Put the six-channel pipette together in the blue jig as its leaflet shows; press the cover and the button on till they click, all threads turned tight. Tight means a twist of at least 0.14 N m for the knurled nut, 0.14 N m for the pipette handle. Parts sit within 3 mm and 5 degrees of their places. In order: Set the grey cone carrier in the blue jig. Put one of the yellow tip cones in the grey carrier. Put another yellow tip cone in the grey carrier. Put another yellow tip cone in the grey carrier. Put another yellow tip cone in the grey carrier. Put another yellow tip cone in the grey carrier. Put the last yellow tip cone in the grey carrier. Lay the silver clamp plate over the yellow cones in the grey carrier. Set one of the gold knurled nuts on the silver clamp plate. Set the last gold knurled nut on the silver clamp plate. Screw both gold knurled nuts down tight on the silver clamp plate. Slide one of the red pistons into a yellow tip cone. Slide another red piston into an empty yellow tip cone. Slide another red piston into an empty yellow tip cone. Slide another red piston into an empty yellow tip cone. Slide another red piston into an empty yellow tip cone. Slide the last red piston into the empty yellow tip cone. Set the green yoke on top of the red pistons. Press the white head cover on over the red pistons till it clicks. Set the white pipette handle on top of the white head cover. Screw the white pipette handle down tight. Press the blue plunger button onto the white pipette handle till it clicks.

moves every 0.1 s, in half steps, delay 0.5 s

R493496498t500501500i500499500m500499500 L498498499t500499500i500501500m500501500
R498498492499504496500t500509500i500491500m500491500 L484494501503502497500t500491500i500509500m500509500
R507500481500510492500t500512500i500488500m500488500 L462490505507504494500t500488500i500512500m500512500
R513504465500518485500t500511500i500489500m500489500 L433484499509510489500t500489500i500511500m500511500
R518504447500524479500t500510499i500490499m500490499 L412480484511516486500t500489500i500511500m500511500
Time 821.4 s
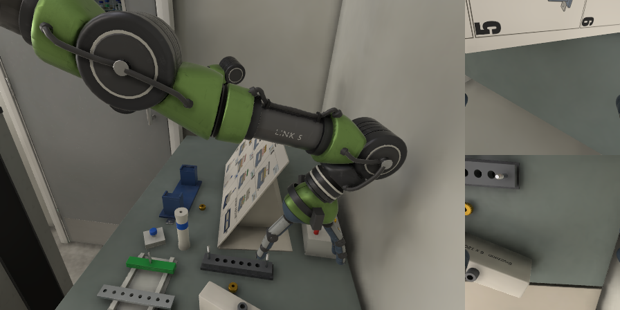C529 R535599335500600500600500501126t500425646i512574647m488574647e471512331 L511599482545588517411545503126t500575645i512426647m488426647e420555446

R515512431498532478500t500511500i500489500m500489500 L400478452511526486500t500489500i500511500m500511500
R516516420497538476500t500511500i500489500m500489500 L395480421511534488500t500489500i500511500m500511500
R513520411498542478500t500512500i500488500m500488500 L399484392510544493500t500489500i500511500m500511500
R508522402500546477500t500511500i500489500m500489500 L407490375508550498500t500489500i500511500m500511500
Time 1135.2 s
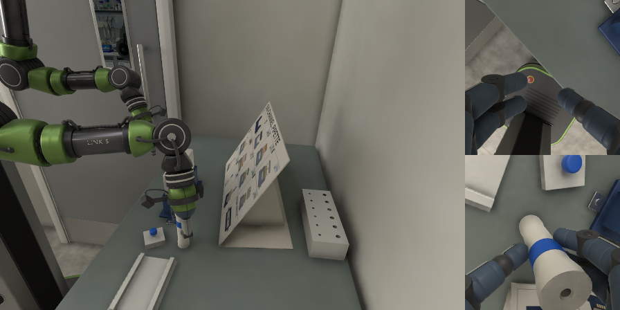C529 R473613369489596527464471589021t500480645i512518646m488518646e387548356 L433604450508599514555508417026t500522645i512479647m488479647e333545466

R497374595500414500500
R501390614500404500500
R507414632500400500500
R512432644500402498500
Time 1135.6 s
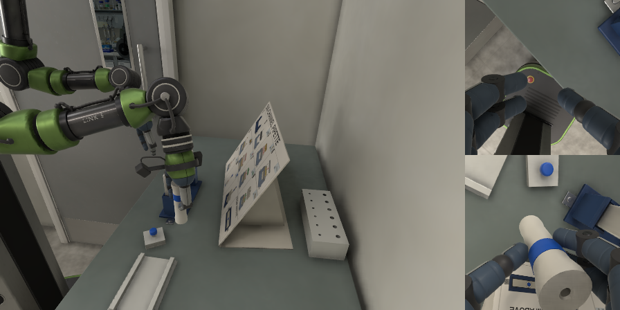C529 R472592372487596525454471584020t500480645i512517646m488518646e387548356 L433604450508599514555508417026t500522645i512479647m488479647e333545466

R519454653500410498500
R525468656502418498500
R530482658502426500500
R532492658502434500500
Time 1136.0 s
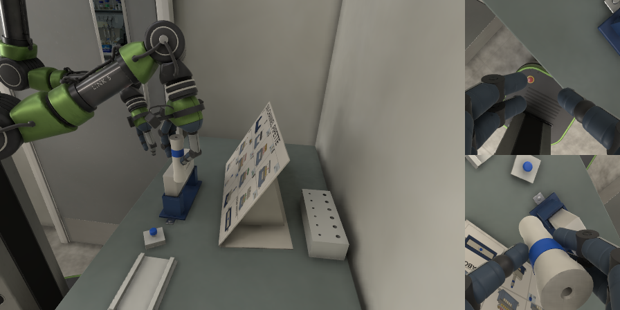C529 R471571385477596517422472556020t500481645i512518646m488518646e395547360 L433604450508599515555508417026t500522645i512479647m488479647e333545466

R535498657502444500500
R539504657502454498500
R541508655502462498500
R543512653502470498500
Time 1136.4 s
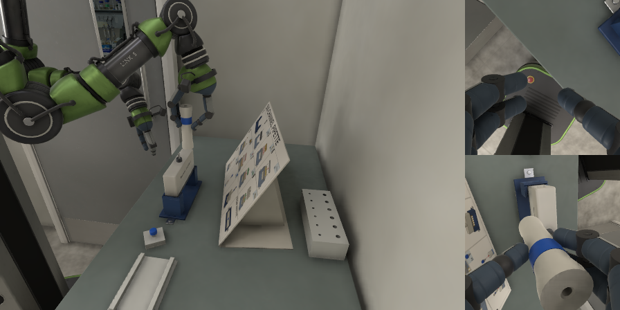C529 R474562409473596502404473509020t500481645i512518646m488518646e406543371 L433604450508599515555508417026t500522645i512479647m488479647e333545466

R545514648502478500500
R544514642504488500500
R540512621
R533508595504500498500
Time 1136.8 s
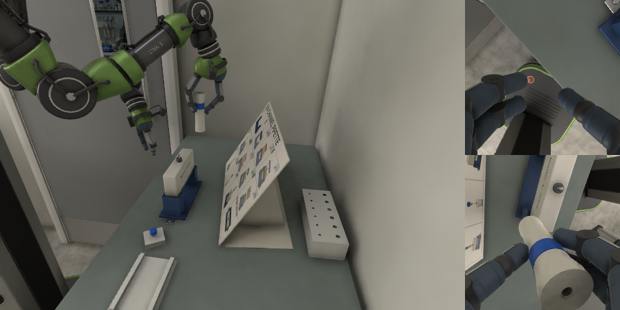C529 R480561435473596492407472475020t500481645i512518646m488518646e416535385 L433604450508599514555508417026t500522645i512479647m488479647e333545466

R522506556
R510502525
hold
hold
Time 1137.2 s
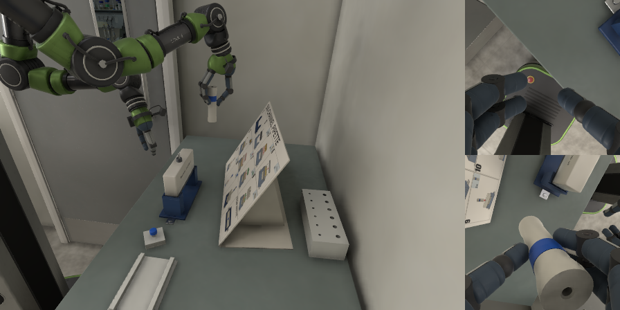C529 R488563461475596488412472461020t500481645i512518646m488518646e426522401 L433604450508599514555508417026t500522645i512479647m488479647e333545466

hold
hold
hold
hold
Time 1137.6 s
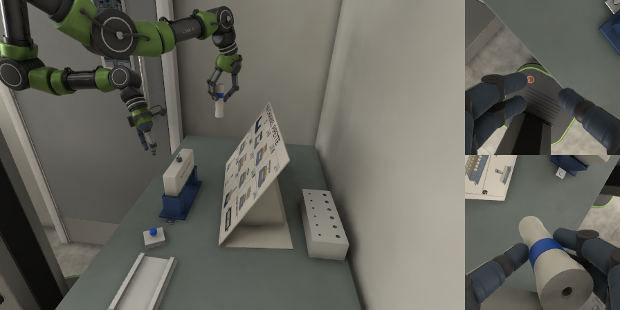C529 R492564474475596489412473460020t500481645i512518646m488518646e431511410 L433604450508599514555508417026t500522645i512479647m488479647e333545466

R500500496
hold
hold
hold
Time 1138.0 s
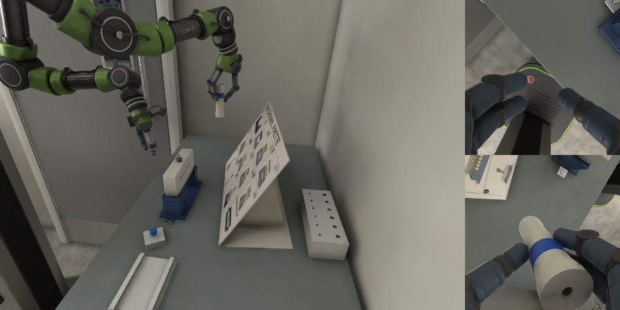C529 R492564473476596490412474460020t500481645i512518646m488518646e431511409 L433604450508599514555508417026t500522645i512479647m488479647e333545466

Rt500507498i500494498 B499500499
B492500491
B479500475
B463501457
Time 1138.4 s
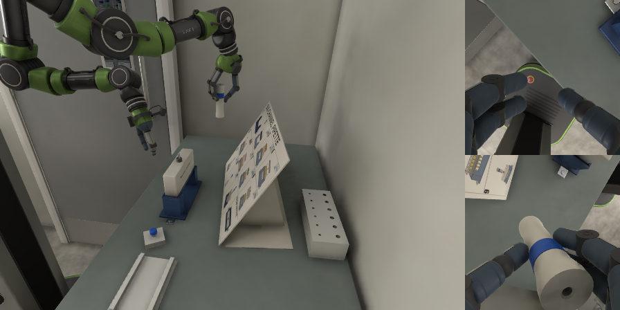C529 R493564473476596490412474460020t500481645i512518646m488518646e431511409 L433604450508599514555508417026t500522645i512479647m488479647e333545466

B449501443
B441502434
B438502430
B441503433
B448502441
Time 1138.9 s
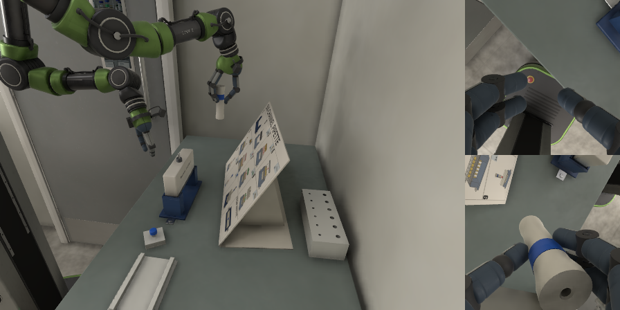C529 R493565469475596490411473463020t500480645i512517646m488518646e428511406 L432604448508599514552508415026t500522645i512479647m488479647e331545466

B460502454
B476501470
hold
hold
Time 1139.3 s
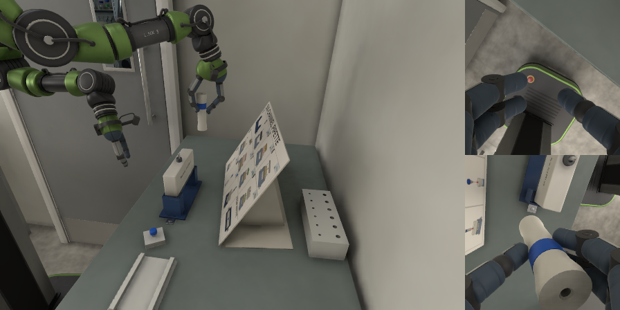C529 R477564439474597495406474479020t500480645i512517646m488518646e404512389 L414603428511599513536508407026t500522645i512479647m488479647e319545465

hold
hold
hold
hold
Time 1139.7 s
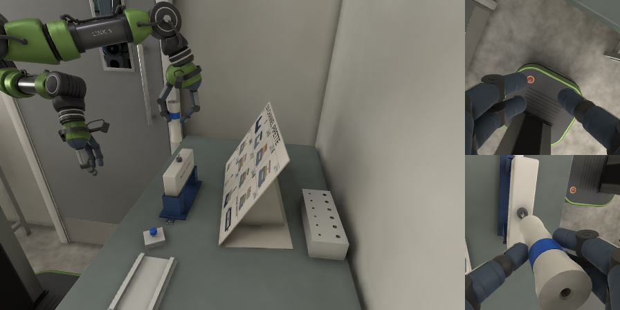C529 R463564419474597499404474492020t500480645i512517646m488518646e385511380 L399603417513599511523508403026t500522645i512479647m488479647e311545466

hold
hold
hold
hold
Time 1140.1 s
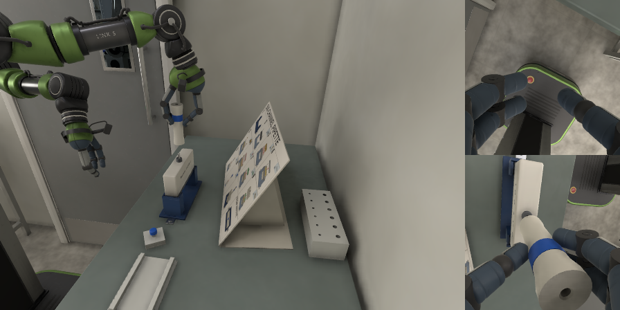C529 R466565419473596499404473493020t500480645i512517646m488518646e385511379 L402604417512599511523508403026t500522645i512479647m488479647e312545466

hold
hold
hold
R494510501
